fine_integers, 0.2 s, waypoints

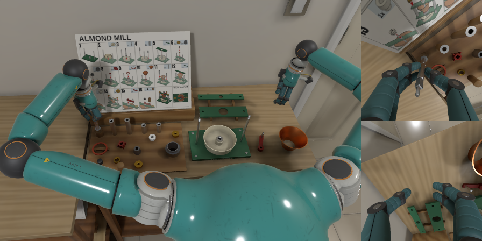R 562 -293 100, 3 11 -99, -96 27 0, 44, tips 0 -31 145, 12 30 147, -12 30 146. L 482 457 127, 9 4 -99, -64 -76 -9, 6, tips 0 13 145, 12 -10 147, -12 -10 147. Base. Camera -191 207 890, 63 -8 -77, -9 -100 2
56196,-29329,9968,-18370,24326,1074,4355,0,-3077,14528,1151,2981,14671,-1151,2995,14648,48238,45749,12671,-28851,10537,-1159,574,0,1273,14526,1152,-1026,14687,-1152,-995,14676,0,0,0

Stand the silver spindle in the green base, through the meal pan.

56195,-29344,9973,-18368,24327,1074,4374,0,-3085,14524,1151,2992,14664,-1152,3005,14642,48236,45751,12673,-28851,10536,-1160,14,0,1077,14578,1151,-732,14689,-1152,-634,14673,-18,-8,0
